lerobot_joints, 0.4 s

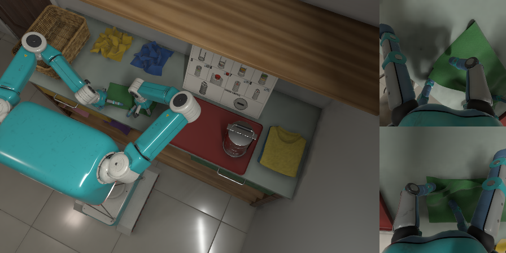R joints 97 47 -103 114 90 -62 33, 394 -143 18, 0 -1 -100, 62 78 0, 40, tips 0 -27 123, 97 0 108, 0 27 123, -96 0 109. L joints 91 31 -94 126 -117 84 126, 348 71 20, 33 6 -94, 93 14 33, 36, tips 0 25 123, 95 0 110, 0 -24 122, -95 0 109. Torso joints 381. Base. Camera -44 -583 1330, 31 14 -94, 40 -92 0
{"right_j1.pos": 96.7, "right_j2.pos": 46.7, "right_j3.pos": -102.5, "right_j4.pos": 113.9, "right_j5.pos": 90.3, "right_j6.pos": -62.3, "right_j7.pos": 33.1, "right_grip.pos": 32, "right_thumb_x.pos": 0.0, "right_thumb_y.pos": -26.7, "right_thumb_z.pos": 123.0, "right_index_x.pos": 96.8, "right_index_y.pos": 0.0, "right_index_z.pos": 108.0, "right_middle_x.pos": 0.0, "right_middle_y.pos": 27.0, "right_middle_z.pos": 123.2, "right_ring_x.pos": -96.2, "right_ring_y.pos": 0.0, "right_ring_z.pos": 108.7, "left_j1.pos": 90.5, "left_j2.pos": 30.8, "left_j3.pos": -93.6, "left_j4.pos": 125.5, "left_j5.pos": -117.3, "left_j6.pos": 83.5, "left_j7.pos": 126.3, "left_grip.pos": 28, "left_thumb_x.pos": 0.0, "left_thumb_y.pos": 24.7, "left_thumb_z.pos": 123.1, "left_index_x.pos": 95.2, "left_index_y.pos": 0.0, "left_index_z.pos": 109.5, "left_middle_x.pos": 0.0, "left_middle_y.pos": -24.3, "left_middle_z.pos": 122.5, "left_ring_x.pos": -95.2, "left_ring_y.pos": 0.0, "left_ring_z.pos": 109.5, "t1.pos": 380.8, "forward.pos": 0.0, "left.pos": 0.0, "turn_left.pos": 0.0}

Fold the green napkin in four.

{"right_j1.pos": 96.8, "right_j2.pos": 46.8, "right_j3.pos": -102.4, "right_j4.pos": 114.1, "right_j5.pos": 90.5, "right_j6.pos": -62.4, "right_j7.pos": 33.0, "right_grip.pos": 32, "right_thumb_x.pos": 0.0, "right_thumb_y.pos": -27.0, "right_thumb_z.pos": 123.0, "right_index_x.pos": 96.1, "right_index_y.pos": 0.0, "right_index_z.pos": 108.1, "right_middle_x.pos": 0.0, "right_middle_y.pos": 26.8, "right_middle_z.pos": 123.3, "right_ring_x.pos": -96.1, "right_ring_y.pos": 0.0, "right_ring_z.pos": 108.8, "left_j1.pos": 90.5, "left_j2.pos": 30.3, "left_j3.pos": -93.5, "left_j4.pos": 126.4, "left_j5.pos": -117.3, "left_j6.pos": 84.2, "left_j7.pos": 127.6, "left_grip.pos": 28, "left_thumb_x.pos": 0.0, "left_thumb_y.pos": 23.6, "left_thumb_z.pos": 123.1, "left_index_x.pos": 96.6, "left_index_y.pos": 0.0, "left_index_z.pos": 108.1, "left_middle_x.pos": 0.0, "left_middle_y.pos": -24.3, "left_middle_z.pos": 122.4, "left_ring_x.pos": -96.7, "left_ring_y.pos": 0.0, "left_ring_z.pos": 108.1, "t1.pos": 380.8, "forward.pos": 0.0, "left.pos": 0.0, "turn_left.pos": 0.0}
